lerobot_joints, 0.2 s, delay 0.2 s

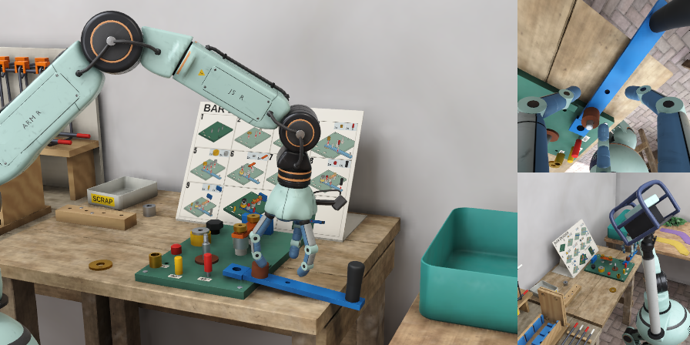R joints 59 35 82 13 63 111, 275 -463 46, -2 10 -99, -100 -6 1, 71, tips 0 -45 146, 38 21 147, -38 21 147. Torso joints 164. Base. Camera -929 -970 570, 88 41 -26, 42 -91 -2
{"j1.pos": 59.2, "j2.pos": 34.8, "j3.pos": 82.5, "j4.pos": 13.1, "j5.pos": 63.3, "j6.pos": 110.9, "grip.pos": 50, "thumb_x.pos": 0.0, "thumb_y.pos": -44.9, "thumb_z.pos": 146.3, "index_x.pos": 37.5, "index_y.pos": 20.6, "index_z.pos": 146.9, "middle_x.pos": -37.8, "middle_y.pos": 21.2, "middle_z.pos": 146.7, "t1.pos": 164.4, "forward.pos": 0.0, "left.pos": 0.0, "turn_left.pos": 0.0}

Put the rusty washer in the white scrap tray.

{"j1.pos": 53.4, "j2.pos": 23.9, "j3.pos": 94.6, "j4.pos": 10.5, "j5.pos": 57.7, "j6.pos": 98.0, "grip.pos": 51, "thumb_x.pos": 0.0, "thumb_y.pos": -45.1, "thumb_z.pos": 146.3, "index_x.pos": 38.3, "index_y.pos": 21.3, "index_z.pos": 146.9, "middle_x.pos": -38.6, "middle_y.pos": 22.4, "middle_z.pos": 146.7, "t1.pos": 164.4, "forward.pos": -0.2, "left.pos": -0.2, "turn_left.pos": 0.0}
